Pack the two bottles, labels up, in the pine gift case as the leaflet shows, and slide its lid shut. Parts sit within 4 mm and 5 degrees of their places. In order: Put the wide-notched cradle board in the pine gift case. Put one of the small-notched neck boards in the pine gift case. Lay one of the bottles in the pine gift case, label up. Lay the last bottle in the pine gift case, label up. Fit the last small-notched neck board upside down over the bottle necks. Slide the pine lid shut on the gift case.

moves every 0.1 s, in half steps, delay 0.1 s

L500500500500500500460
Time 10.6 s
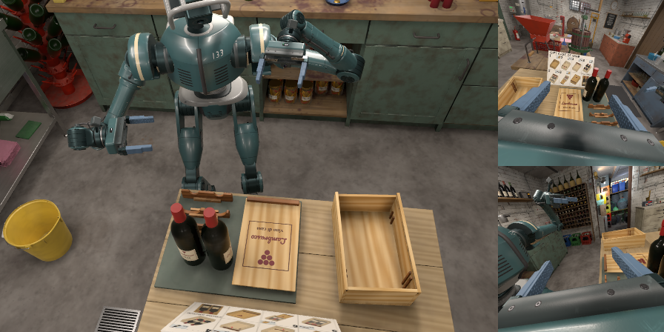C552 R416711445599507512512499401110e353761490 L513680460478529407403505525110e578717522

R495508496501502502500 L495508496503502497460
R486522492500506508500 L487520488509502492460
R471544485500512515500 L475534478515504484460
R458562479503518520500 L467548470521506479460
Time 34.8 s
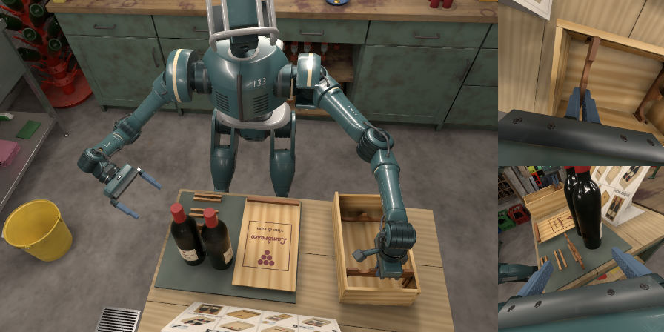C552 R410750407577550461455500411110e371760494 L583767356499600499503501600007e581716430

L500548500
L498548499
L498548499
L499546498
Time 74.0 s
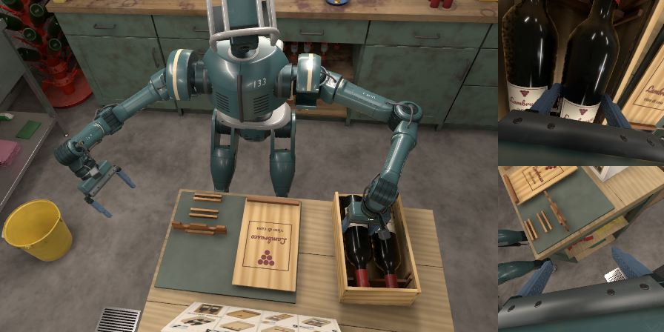C552 R387751410551582474455500411110e361742490 L573771391484599500401484503076e610717459

L496522501
L495518503
L495514503
L495512503
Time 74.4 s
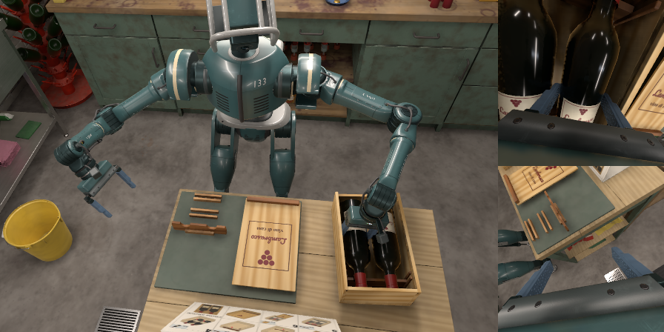C552 R387751410551582474455500411110e361742491 L573776391483599500401483502076e610718459

hold
hold
hold
L494504500500500500510
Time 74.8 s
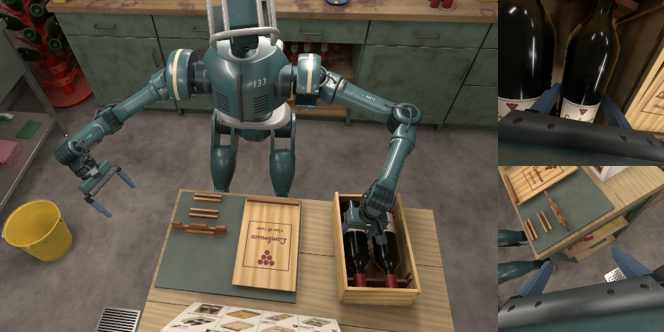C552 R387751410551582474455500411110e361742491 L573777391484599500401484503076e609719459

L494504500500500500504
L491504502
hold
hold
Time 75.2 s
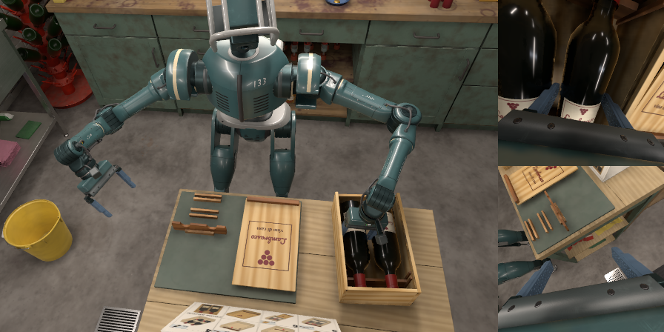C552 R387751410551582474455500411110e361742491 L573777391484599500401484503079e609719459

hold
R515506498500496500460 L496488501
R535514496500492500460 L498472501
R559520492499488502460 L498458501
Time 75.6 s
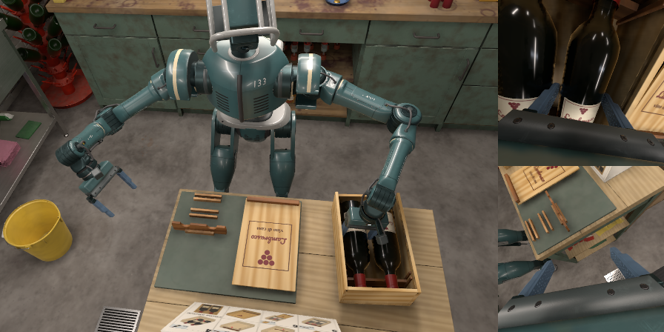C552 R389752410552582475457500410100e361742490 L573776390484599500401484503079e609719459

R576526491499484502460 L501452502500500500460
R586528490501482502460 L500440500499502504460
R590530491501480502460 L494428500496506507460
R590530491500480500463 L474432497489510516465
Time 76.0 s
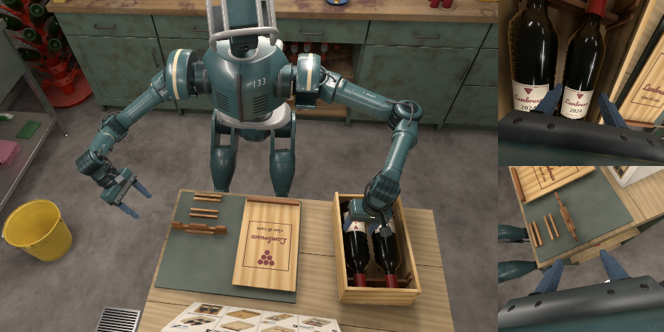C552 R408758407553583483470500405060e367747482 L572762390482598498402482505058e610715459

R588530490500480500500e541530460 L454442495481516522500
R588530490499482502500 L443446494478518525500
R580526490499484502500 L442448493476518524500
R562520493500486500500 L442448493476518524500
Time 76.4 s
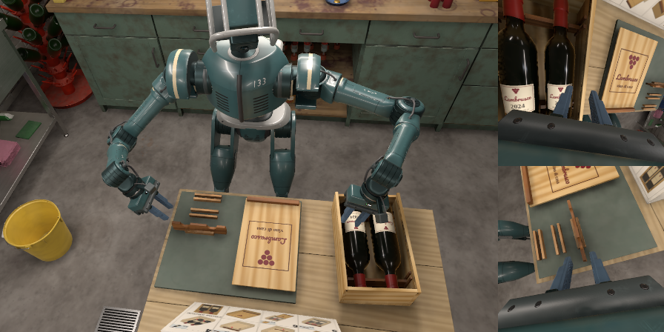C552 R426765405554584491483500401032e375753474 L562750389465593486407468521032e612714462

R542514493500490500500 L442448493478520525500
R520508497 L441448495478520525500
R506502500 L439446495476520526500
L438446497478518527500
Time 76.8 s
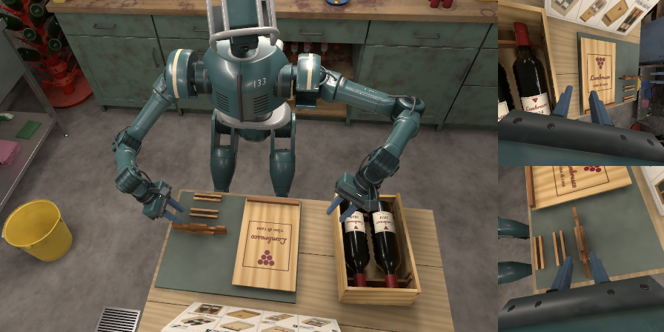C552 R432767404554584493487500401032e378754471 L549739387447582477419458540032e612714463

L441446495478518527500e499498498
L441446495478520525500e499494496
L440444497476520524500e496498493
L438444499478518527500
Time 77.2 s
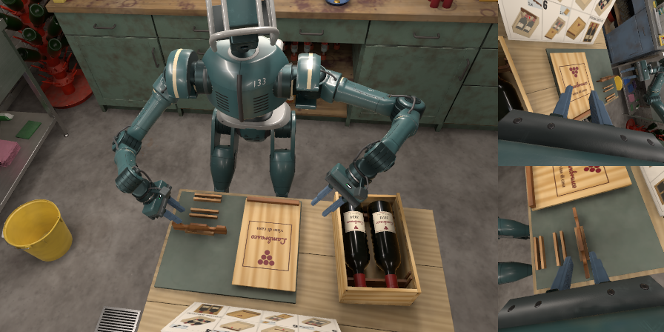C552 R432767404554584493487500401032e378754471 L538729387432568474431453556032e612713462

L440444499478518527500
R500502500 L442446500478518527500
L442444500478520527500
L439442501478520527500
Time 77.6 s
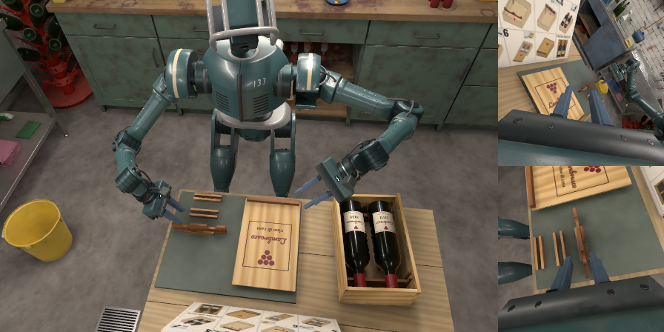C552 R432767404554584493487500401032e378754471 L524715386415547475452453574032e609715458

L442444500478518525500
L444444500476518524500
L444442500476518526500
L443442502478518527500
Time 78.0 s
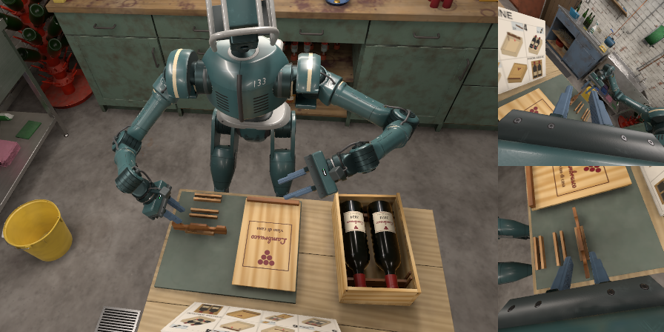C552 R432767404554584493487500401032e378754471 L511703386406526480471460587032e604719451

L445444503478518527500
L448446501478518525500
L449446502478518525500
L460456503484514520500
